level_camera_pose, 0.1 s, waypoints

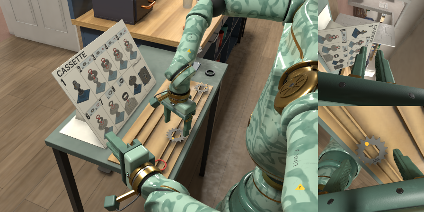R 67 667 692, 0 100 -1, -66 1 75, 78. L -107 505 470, -62 1 79, 0 -100 1, 17. Base. Camera 734, 1 64 77, 100 -1 0
R517667423500600499434501575078 L473626367438501579500400501017 B500500500

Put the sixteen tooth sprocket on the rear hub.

R517673423500600499434501575078
